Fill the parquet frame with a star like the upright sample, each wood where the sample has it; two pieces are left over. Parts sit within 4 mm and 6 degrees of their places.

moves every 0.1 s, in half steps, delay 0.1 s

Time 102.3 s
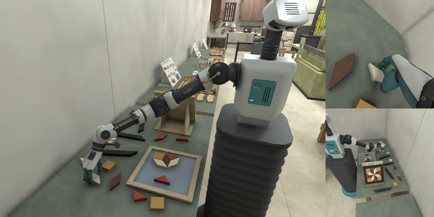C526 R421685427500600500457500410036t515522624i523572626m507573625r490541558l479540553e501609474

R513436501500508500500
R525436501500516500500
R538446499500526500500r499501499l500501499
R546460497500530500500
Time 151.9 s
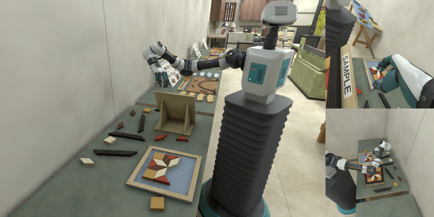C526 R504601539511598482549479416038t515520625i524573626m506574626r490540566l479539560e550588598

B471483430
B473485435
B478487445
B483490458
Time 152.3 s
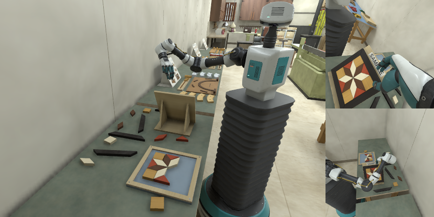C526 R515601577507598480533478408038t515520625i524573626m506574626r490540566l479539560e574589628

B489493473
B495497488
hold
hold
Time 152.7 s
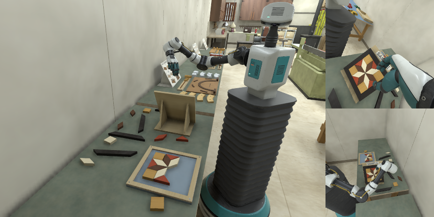C526 R525601598505598479523478405038t515520625i524573626m506574626r490540566l479539560e585589640

hold
hold
hold
hold
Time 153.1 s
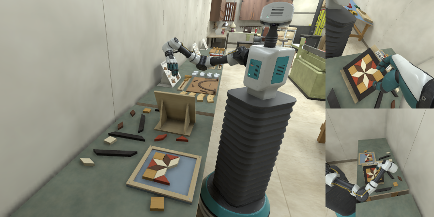C526 R524601597505598479523479405038t515520625i524573626m506574626r490540566l479539560e585589640

hold
hold
R497496485
R494496471502502501500
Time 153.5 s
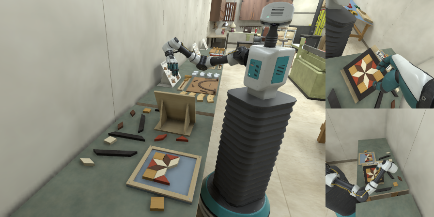C526 R524601598505598479523479405038t515520625i524573626m506574626r490540566l479539560e585589640

R490498450502506501500
R485498431502508501500
R478496408504512500500
R472496390506514501500
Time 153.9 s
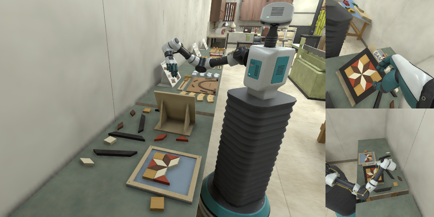C526 R522601589504598480520480404038t515520625i524573626m506574626r490540566l479539560e582593634

R467496383508520502500
R469498391511526502500
R474500434513532501500
R486506485513534501500
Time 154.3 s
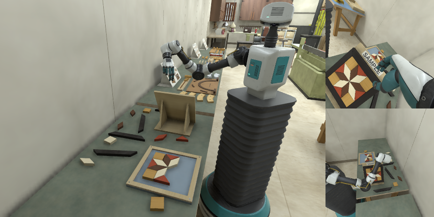C526 R516601568502599485507485401038t515520625i524573626m506574626r490540566l479539560e573603614

R498524543512532503500
R511548581511526502500
R517564598507520500500
R517568594505516499500
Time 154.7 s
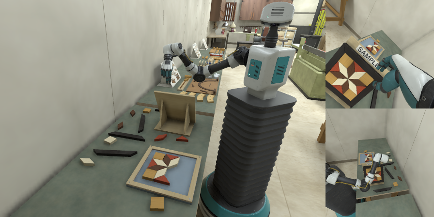C526 R514607573499600494486493401038t515520625i524573626m506574626r490540566l479539560e577605619

R515572588504512500500
R517574582504510500500
R516578579504508500500
R515584576503508499500
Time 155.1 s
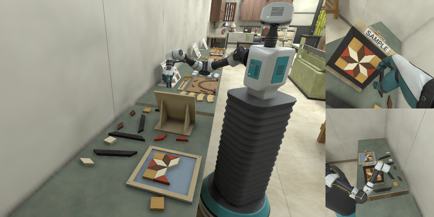C526 R517622591499600497477497403038t515520625i524573626m506574626r490540566l479539560e591598640

R515590574503508499500
R513594568503506499500
R511598560503506499500
R512602551
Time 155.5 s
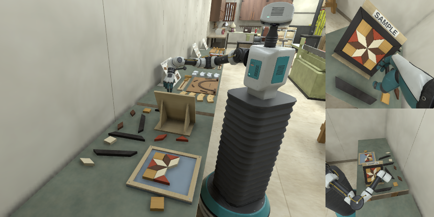C526 R519639606500600499472499404038t515520625i524573626m506574626r490540566l479539560e600590650

R509606540503504499500
R508606530
R506592517
R505570508
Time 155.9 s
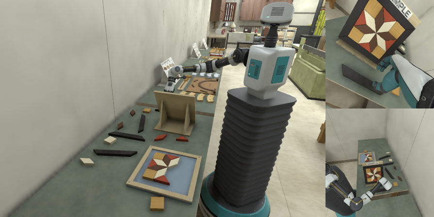C526 R520658615500600500469500405038t515520625i524573626m506574626r490540566l479539560e603600647

R502540501
R501516498
R501500498
hold
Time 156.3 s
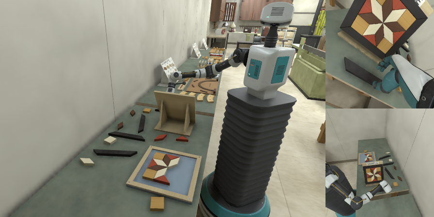C526 R521671617500600500469500405038t515520625i524573626m506574626r490540566l479539560e603607642

hold
hold
hold
R498528499500502500500t500497500i500503500m500502500
R497556501
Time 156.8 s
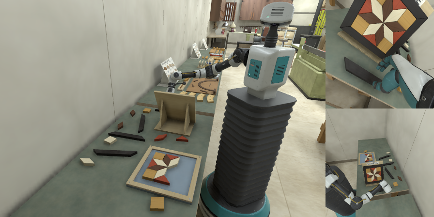C526 R521671617500600500469500405039t515520625i524573626m506574626r490540566l479539560e604607642

R499568497
R499554497
R501534498
R501514498
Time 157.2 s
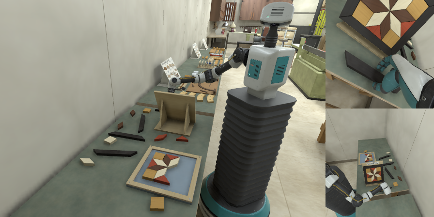C526 R520684617500600500469500405044t515517625i524576626m506576626r490540566l479539560e602615635

R503502499
hold
hold
hold
Rt500506500i500494500m500494500
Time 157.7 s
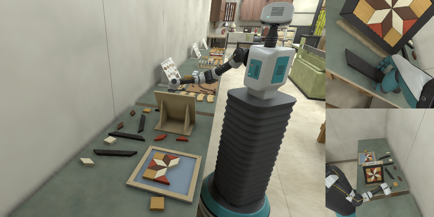C526 R520685617500600500469500405044t515517625i524576626m506576626r490540566l479539560e601616634

hold
Rt500506500i499494500m500494500
Rt500505500i499495500m500495500
Rt500501500i500498500m500498499
Rt500506498i500497499m500496498r500500499l500500499
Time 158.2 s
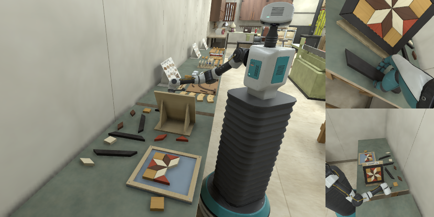C526 R520685617500600500469500405032t515523625i524569626m506569626r490540566l479539560e602616634

Rt501512497i499495498m500494497r500500497l501500497
Rt501515496i499493498m500493497
Rr500500497l501501497
Rr500500497l501501497
Rt501514497m499493498
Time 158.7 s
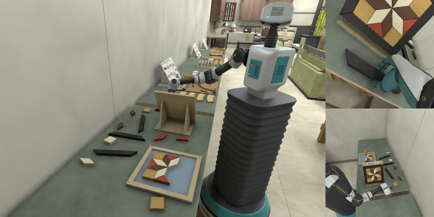C526 R520685617500600500469500405030t515524624i524569625m507569625r490540563l479539557e602616634

Rr500500497l500500498
R501488498
R501476498r500501497l500500498
R501456498
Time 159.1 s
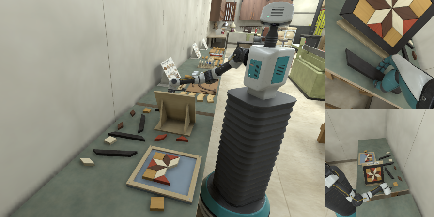C526 R520685617500600500469500405030t515524624i524569625m506569625r490540559l479540554e602616634

R501438498
R500414496499502502500r499501499l500501499
R496394491500504500500
R493382484500506500500
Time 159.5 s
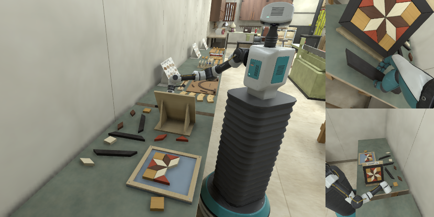C526 R520674617500600500468500405030t515524624i524569625m506569625r490541557l479540552e603610640

R487380478500510500500t500514497r500501499l500501499
R482382471500514500500
R476384465501518498500
R473386459501520498500
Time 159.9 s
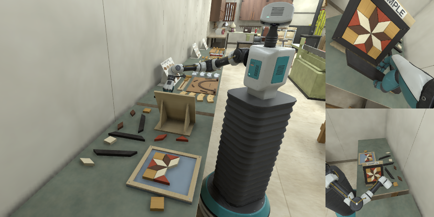C526 R518655614500600500463500407030t515524624i524569625m506569625r490542556l478541551e603595649

R469390454500522500500
R465394449500524500500
R464396444500528500500
R459402439503530499500
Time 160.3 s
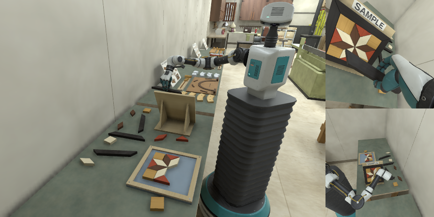C526 R512633606500600501451501413030t515524624i524569625m506569625r490542556l478542551e598593647

R457406435503534499500
R453410430503536499500
R450414427503538499500
R451422422501540498500
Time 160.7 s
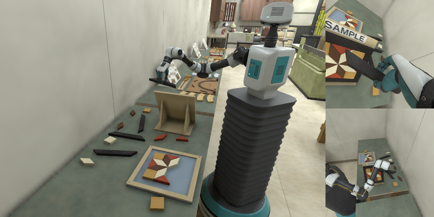C526 R503612593501600502431502428030t515524624i524569625m506569625r490542556l478542551e583604629

R452428420502540497500
R455438422504540498500
R455446422504540498500
R459458425503542499500
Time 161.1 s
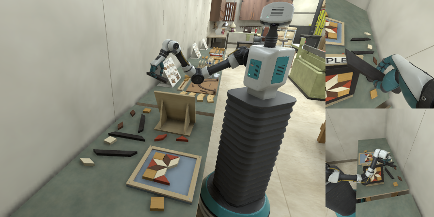C526 R493598578504600501414504449030t515524624i524569625m506569625r490542556l478542551e567604596

R460468426503542499500
R463480425503542499500
R467492427504540498500
R470500429504540498500
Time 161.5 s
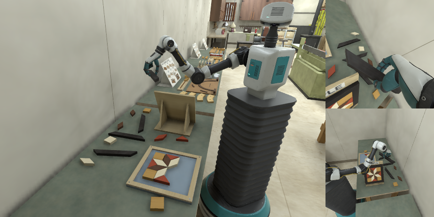C526 R485591563506600501403506476030t515524624i524569625m506569625r490542556l478542551e562596572

R475506432501540498500
R486508436501542498500
R497512442501542498500
R511512453501536498500
